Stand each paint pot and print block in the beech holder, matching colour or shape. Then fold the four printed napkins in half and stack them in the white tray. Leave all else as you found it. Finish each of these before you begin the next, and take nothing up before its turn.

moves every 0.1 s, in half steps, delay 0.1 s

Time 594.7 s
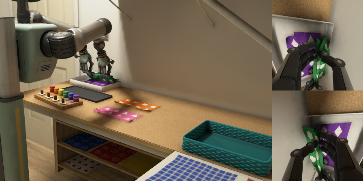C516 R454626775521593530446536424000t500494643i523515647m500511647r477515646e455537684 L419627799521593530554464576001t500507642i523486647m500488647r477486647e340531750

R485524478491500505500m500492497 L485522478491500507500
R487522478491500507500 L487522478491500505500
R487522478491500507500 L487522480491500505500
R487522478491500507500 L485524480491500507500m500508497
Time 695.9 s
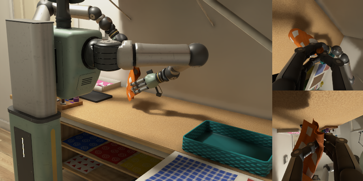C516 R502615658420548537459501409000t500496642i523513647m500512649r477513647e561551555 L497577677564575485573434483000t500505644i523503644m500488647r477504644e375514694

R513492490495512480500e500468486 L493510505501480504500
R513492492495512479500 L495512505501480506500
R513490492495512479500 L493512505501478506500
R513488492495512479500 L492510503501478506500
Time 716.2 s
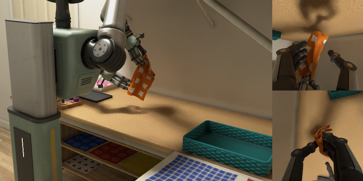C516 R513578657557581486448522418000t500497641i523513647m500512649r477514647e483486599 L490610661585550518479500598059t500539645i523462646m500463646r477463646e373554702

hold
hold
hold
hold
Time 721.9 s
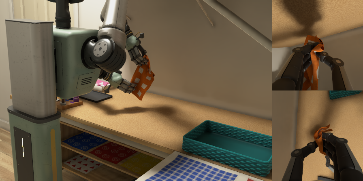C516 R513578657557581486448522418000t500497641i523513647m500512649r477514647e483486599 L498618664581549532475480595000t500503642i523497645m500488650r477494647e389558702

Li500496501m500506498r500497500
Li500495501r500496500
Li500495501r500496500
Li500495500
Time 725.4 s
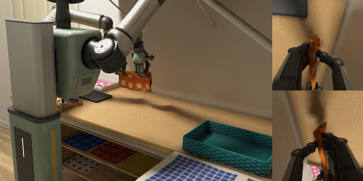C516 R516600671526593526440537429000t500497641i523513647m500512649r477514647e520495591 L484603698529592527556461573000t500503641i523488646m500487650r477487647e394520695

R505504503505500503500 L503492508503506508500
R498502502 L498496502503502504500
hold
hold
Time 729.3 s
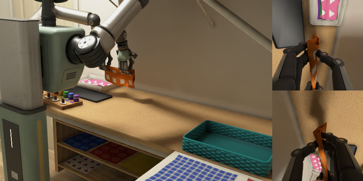C516 R490601700523593530442538428000t500497641i523513647m500512649r477514647e502498616 L457602726523593530558462572000t500503641i523478646m500487650r477480647e373518714

B510565510
B510564510
B509560510
B508555509
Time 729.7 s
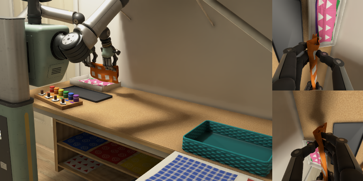C516 R464601723522593530444537426000t500497641i523513647m500512649r477514647e480498639 L431602749523593530556462574000t500503641i523478646m500487650r477480647e348518734

B508549508
B507542506
B505533505
B503523504
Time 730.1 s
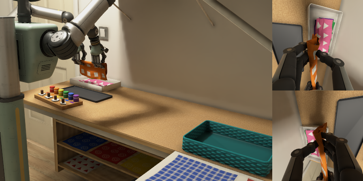C516 R446601739522593530446538425000t500497641i523513647m500512649r477514647e463498657 L412602764522593531554462575000t500503641i523478646m500487650r477480647e328518748

B502513502
hold
hold
hold
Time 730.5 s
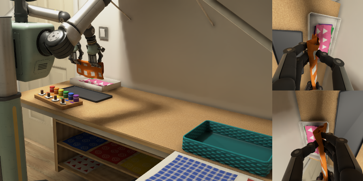C516 R442601743522593531446538425000t500497641i523513647m500512649r477514647e457498662 L408602767522593531554462575000t500503641i523478646m500487650r477480647e322518752

hold
hold
hold
hold
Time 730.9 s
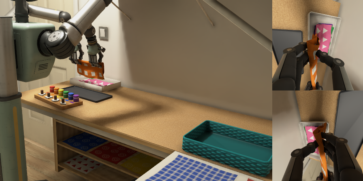C516 R443601743522593531446538425000t500497641i523513647m500512649r477514647e457498662 L408602767522593531554462575000t500503641i523478646m500487650r477480647e322518752

hold
hold
hold
hold
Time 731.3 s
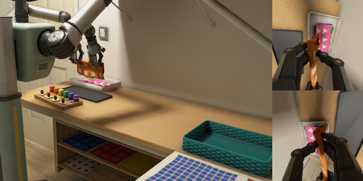C516 R443601743522593531446538425000t500497641i523513647m500512649r477514647e457498662 L408602767522593531554462575000t500503641i523478646m500487650r477480647e322518752

hold
hold
hold
hold
R491504495 L491504495
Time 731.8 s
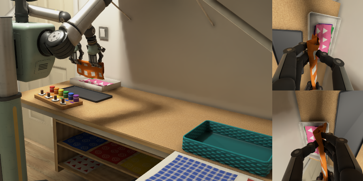C516 R443601743522593531446538425000t500497641i523513647m500512649r477514647e457498662 L408602767522593531554462575000t500503641i523478646m500487650r477480647e322518752

R481508495 L481508493
R471514492 L469514492
R462518491 L462518491
R460520492 L460520492
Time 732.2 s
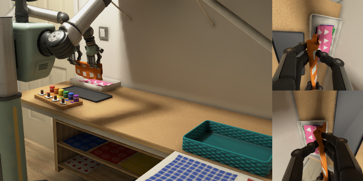C516 R439603742522593531446537425000t500497641i523513647m500512649r477514647e456499663 L404604766522593531554462575000t500503641i523478646m500487650r477480647e319519753

R462520491 L462520491
R468524490 L468524488498500500500
R474530490498500502500 L474528490498500502500
R487536494496500503500 L485534494496500503500
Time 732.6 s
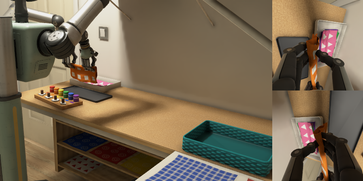C516 R431608740522593531446538425000t500497641i523513647m500512649r477514647e453501668 L396609764522593530554463576000t500503641i523478646m500487650r477480647e312522755

R500538500496500503500 L498538498494500503500
R512530512496500503500 L510530513497500505500
R520520523496500503500e500518514 L520518523496500503500
R524512529496500503500 L524510529
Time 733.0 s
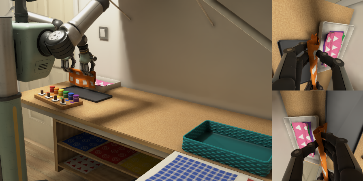C516 R430616741520594528445534424000t500497641i523513647m500512649r477514647e453506672 L395617765520594528555466577000t500503641i523478646m500487650r477480647e313526756

R525506531 L525508531498500502500
R525506533498500502500 L527506532e532502499
R527508532 L527506534498500502500
R527508532498500502500e506530515 L527506532
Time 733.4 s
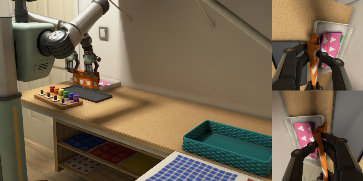C516 R435618748518595525445531423000t500497641i523513647m500512649r477514647e453509675 L401619772518595526555468577000t500503641i523478646m500487650r477480647e318528756

R525508531498500502500e510538517 L525508531496500503500
R524506529498500502500e506534515 L522506529
R522506525498500502500e504534516 L520504525498500500500
R515504518498500500500e504530514 L515502518498500500500
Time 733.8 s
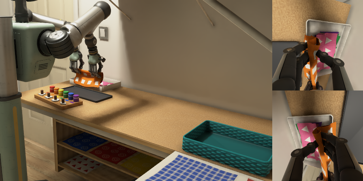C516 R441620756517596524444529422000t500497641i523513647m500512649r477514647e454515677 L406621780516596523556471578000t500503641i523478646m500487650r477480647e324529756

R510502511e503524510 L510502511
R505500503500500500500 L505500503
hold
L500496498
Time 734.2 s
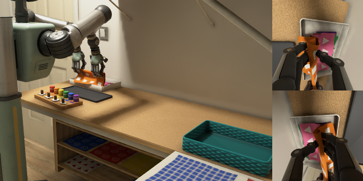C516 R443621759516596523444528422000t500497641i523513647m500512649r477514647e455520679 L408622783516596522556473578000t500503641i523478646m500487650r477480647e327530756

hold
hold
hold
hold
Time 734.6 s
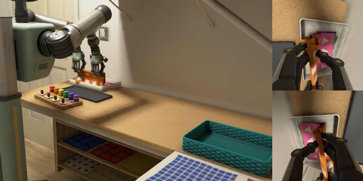C516 R443621759516596523444528422000t500497641i523513647m500512649r477514647e455520679 L408622783516596522556472578000t500503641i523478646m500487650r477480647e327530756

R502500498
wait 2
R499498496
hold
R502498500 L502500500
R507502505498500500500 L505504505500500502500
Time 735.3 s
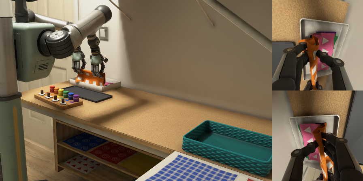C516 R443621759516596523444528422000t500497641i523513647m500512649r477514647e455520679 L408622783516596522556472578000t500503641i523478646m500487650r477480647e327530756

R510508511 L510508511498500502500
R512512516498500502500 L514510516496500503500
R515512520498500502500 L517512520
R517514520498500502500e496536517 L515512520498500502500
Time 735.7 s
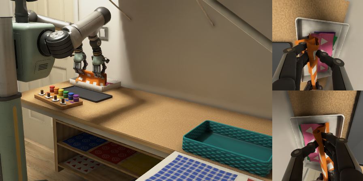C516 R446624763515597521444526421000t500497641i523513647m500512649r477514647e454522681 L411624787515597521556475579000t500503641i523478646m500487650r477480647e331532756

R514514516496500503500e496540517 L515514518496500503500
R516516516496500503500 L515516518496500503500
R515516518496500503500 L514516516496500503500
R514516516496500503500 L514516516496500503500
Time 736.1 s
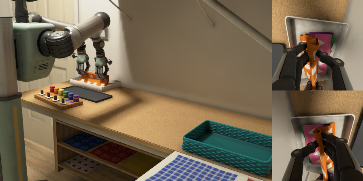C516 R449627767513597518444523421000t500497641i523513647m500512649r477514647e453529684 L414628791513598518556478580000t500503641i523478646m500487650r477480647e337534755

R512516516496500503500e481542521 L512516516496500503500
R514518516496500503500e481550521 L512516516496500503500
R514520514496500503500 L514518516496500503500
R514520514496500503500 L514518516496500503500
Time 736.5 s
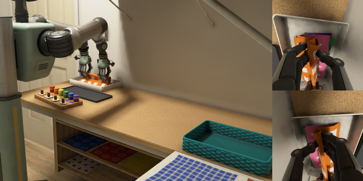C516 R452632772511598515443518420000t500497641i523513647m500512649r477514647e449537688 L417632796511598514557482580000t500503641i523478646m500487650r477480647e345538753

R512518512496500503500e461554524 L512518516496500503500
R512516510496500503500e457554522 L510516515496500503500
R509512509 L508510511498500502500
R505506507500500500500 L505508505
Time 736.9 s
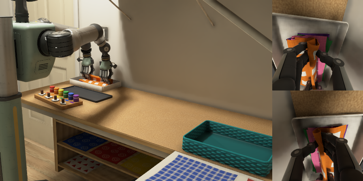C516 R455636775508599512443515419000t500497641i523513647m500512649r477514647e442546692 L420636800509599511557486581000t500503641i523478646m500487650r477480647e353543750

R502502502 L502502502
R501500496500500500500
hold
hold
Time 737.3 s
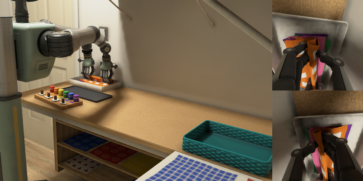C516 R455637777508599512443514419000t500497641i523513647m500512649r477514647e438549694 L421637800508599512557486581000t500503641i523478646m500487650r477480647e356545748

hold
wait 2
R499496490
hold
hold
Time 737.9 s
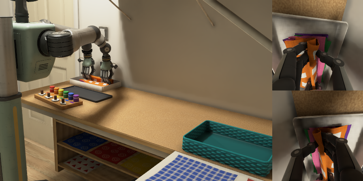C516 R455636776508599512443514419000t500497641i523513647m500512649r477514647e439549694 L421637800509599512557486581000t500503641i523478646m500487650r477480647e356545748

hold
hold
L497498496
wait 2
Rt500487504i500499500m500500497r500499500 Lt500516505i500507500m500497496r500504500
R501498496504500497500t500481504i500503500m500504496r500502500 L500498498504500497500t500522505i500505500m500494495r500502500
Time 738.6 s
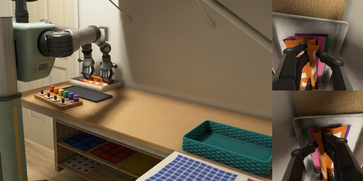C516 R455636776508599512443514419000t500497641i523513647m500512649r477514647e439548693 L421637800508599512557486581000t500503641i523478646m500487650r477481647e356545748

Rt500479504m500505496r500503500 L500498498506500497500t500523505m500493496
R501498496504500497500t500490502m500505499 L500496498506500497500t500509501m500496500
R499498496504500497500t500498500i500502500m500502501 L502496498t500500499
R499498496504500497500t500503500 L500498500502500498500t500496499
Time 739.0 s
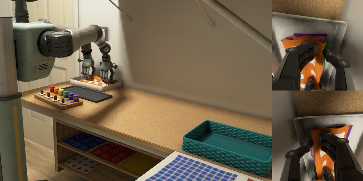C516 R456636777510598514443518420020t500479645i523516647m500516645r477516647e441547693 L421637801510598515557482580023t500522646i523483646m500482646r477483647e354544750

hold
hold
hold
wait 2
R501496496504500497500 L500496500504500497500
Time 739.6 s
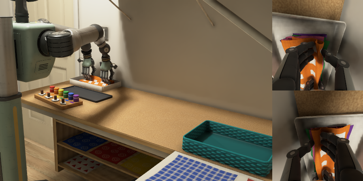C516 R456636777511598515443519420017t500482645i523517647m500516647r477516647e443546692 L421637801511598515557481580019t500519645i523483646m500482646r477483647e353544750

R504494499509500495500 L505492503509500495500
R505490503513500492500 L507488507513500492500
R507486503515502490500 L507486509515500490500
R507484505513500490500 L507486509512500488500
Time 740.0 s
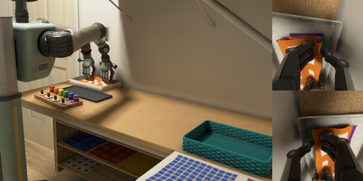C516 R457635778514597521444526421017t500482645i523517647m500516647r477516647e448544690 L422636803514597521556475579019t500519645i523483646m500482646r477483647e350543751

R505484505513500490500 L508484511513500490500
R505482505511500492500 L508482511511500492500
R505482503509500495500 L509480507509500493500
R502480502507500495500 L505478503507500495500
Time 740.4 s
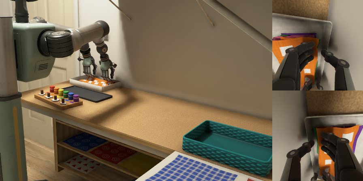C516 R458632780521593530446537424017t500482645i523517647m500516647r477516647e452540687 L424633806521593530554464576019t500519645i523483646m500482646r477483647e345541753

R500478498 L500478500
R499476496 L497476496
R499476494 L497478492
R497476494498500502500 L497476492498500500500
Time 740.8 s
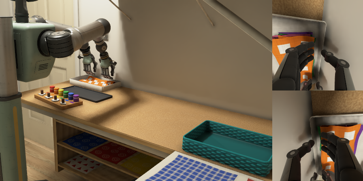C516 R458628780523591533447540425017t500482645i523517647m500516647r477516647e453537686 L425629806523592533553460575019t500519645i523483646m500482646r477483647e343539754

R497476494 L495476495
R497476494498500500500 L495476495498500502500
R497478494498500500500 L495478493
R497478494498500502500 L495478493
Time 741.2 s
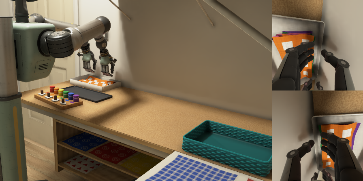C516 R458623779523592532447539425017t500482645i523517647m500516647r477516647e453535685 L424624805523592532553461575019t500519645i523483646m500482646r477483647e342536754

R499480494 L495480493498500500500
R499484496 L497484494
R499490496 L499490496
L499494496
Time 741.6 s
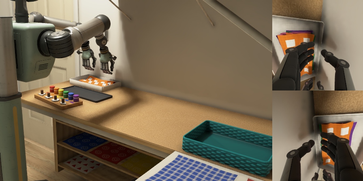C516 R458619779522593531446538425017t500482645i523517647m500516647r477516647e453532685 L423620804522593530554462575019t500519645i523483646m500482646r477483647e341534753

R499498496
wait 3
R500498498
hold
L500498498
hold
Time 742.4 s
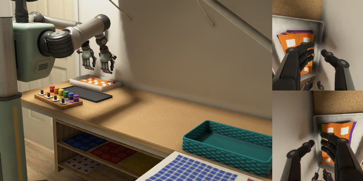C516 R457619779522593531446538425017t500482645i523517647m500516647r477516647e453532685 L423619804522593530554462576019t500519645i523483646m500482646r477483647e341534753

L500498498500500502500
hold
hold
R496492484t500499500i500501500m500501500r500501500 L492492489t500502500i500498500m500498500r500498500
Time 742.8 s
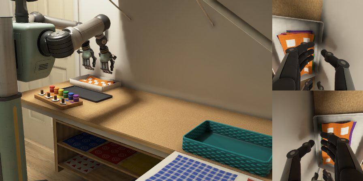C516 R457619779522593531446538425017t500482645i523517647m500516647r477516647e453532685 L423619804521593530554463576019t500519645i523483646m500482646r477483647e342534753

R492486473t500495500i500504500m500505500r500505500 L483484480t500506500i500494500m500495500r500494500
R490478459t500492500i500508500m500508500r500508500 L474476471t500509500i500491500m500491500r500491500e470480504
R487476451t500489500i500510500m500510500r500510500 L467474466t500511500i500489500m500489500r500489500e466478505
R487476449t500488500i500511500m500511500r500511500 L465474467t500512500i500489500m500489500r500489500e462478503
